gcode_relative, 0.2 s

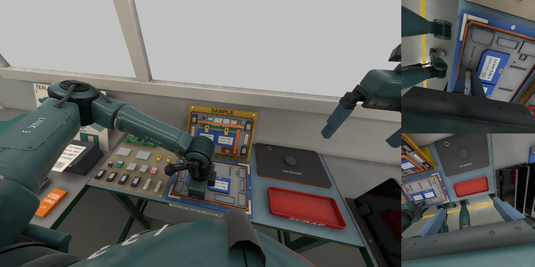R 386 -255 1058, 0 0 -100, 0 -100 0, 110. L 332 65 784, 0 0 -100, 100 0 0, 13. Base. Head 12 43. Camera 110 17 1267, 71 15 -69, 21 -98 0

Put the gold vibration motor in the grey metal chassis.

T2 G91 G1 X-0.1 Y0.1 Z-4.1 A0.0 B0.0 C0.0 S9.6
